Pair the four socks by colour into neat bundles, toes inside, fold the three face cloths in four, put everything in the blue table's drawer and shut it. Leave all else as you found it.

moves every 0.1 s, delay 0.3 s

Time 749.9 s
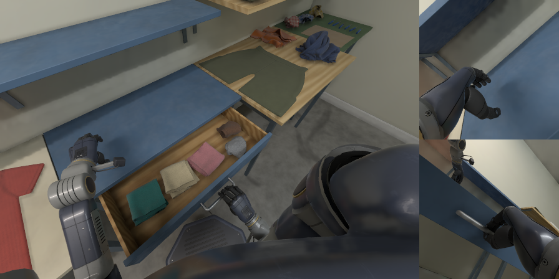C556 R514669293441546566469411533000t515541623i521551625m506547624r487552621l472556609e511616226 L402627322478588542540547421068t515495624i521412626m504412625r488411621l473411609e445634216 E482556

R490497511501500501500t505534481
R489497512
R489497513501499501500
R489497512
R489497512501500501500
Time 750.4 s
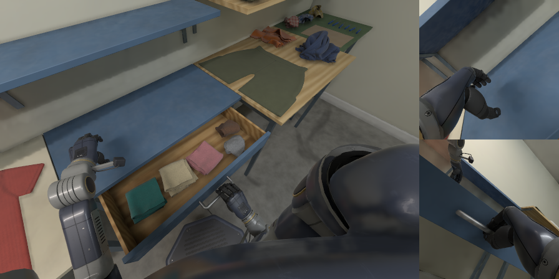C556 R511669296440544566471410533000t515541623i521548624m505545623r488549619l472555608e511616227 L402626322478588542540547422068t515495624i521412626m504412625r488411621l473411609e444634216 E482556

R489497512
R490497512501500501500
R490497512
R489497512501500500500
R489497512501500501500
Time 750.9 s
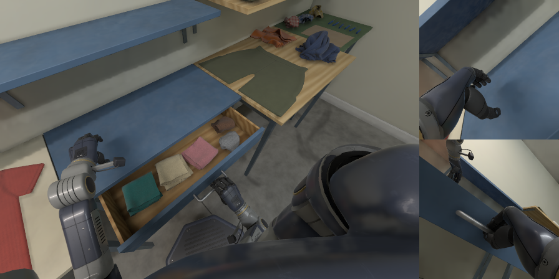C556 R505669303439542567472409532000t515541623i521548624m505545623r488549619l472555608e510617228 L402626322478588542540547422068t515495624i521412626m504412625r488411621l473411609e445634216 E482556

R490497512501500501500
R490497512
R490497512501500501500
R490497512
R490497512501501501500
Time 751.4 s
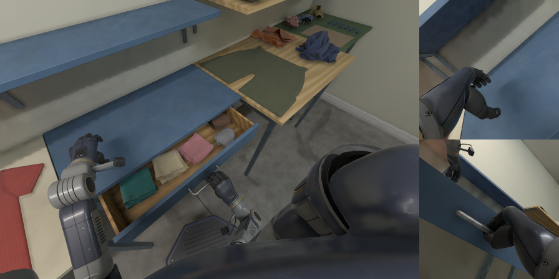C556 R499669310438540567474409531000t515542623i521548624m505545623r488549619l472555608e510617230 L402627322478588542540547421068t515495624i521412626m504412625r488411621l473411609e445634216 E482556

R490497512
R490497512502500500500
R489497512502500501500
R489497512
R490497512501501501500
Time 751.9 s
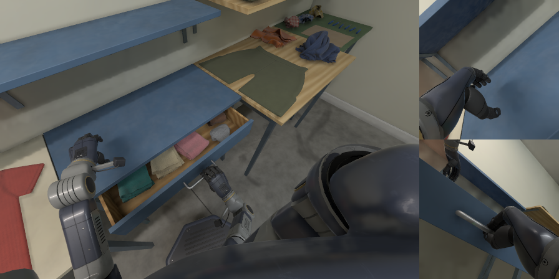C556 R493669316438539568475408530000t515542623i521548625m505545623r488549619l472555608e510618233 L402627322478588542540547421068t515495624i521412626m504412625r488411621l473411609e445634216 E482556

R490497512
R490497512
R490497512501500501500
R490497512
R490498512501501501500
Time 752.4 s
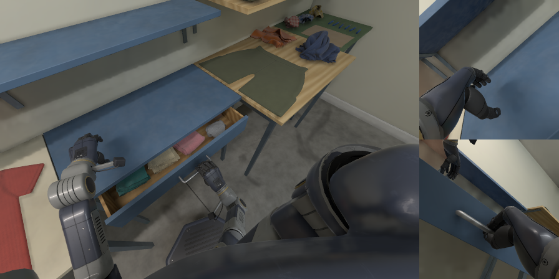C556 R488669322437536569477407528000t515542623i521548625m505545623r488549619l472555608e510620236 L402627322478588542540547422068t515495624i521412626m504412625r488411621l473411609e445634216 E482556

R490498512502501501500
R490497512
R490497512501500501500
R490498512
R490498512501500501500
